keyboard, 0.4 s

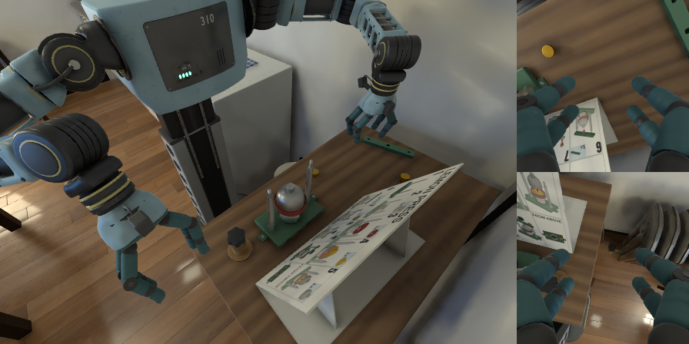R -156 359 145, 39 86 -31, -62 0 -78, 69, tips 19 -43 131, 19 42 131, -19 43 131, -19 -42 131. L 275 439 542, -2 100 5, 97 0 25, 59, tips 19 38 131, 19 -37 131, -19 -36 131, -19 37 131. Base. Camera 620, -5 73 68, 100 7 0

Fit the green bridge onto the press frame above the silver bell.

R> x1 L> d67 f33 w59 k1 q19 l1 thumb 0 -1 0
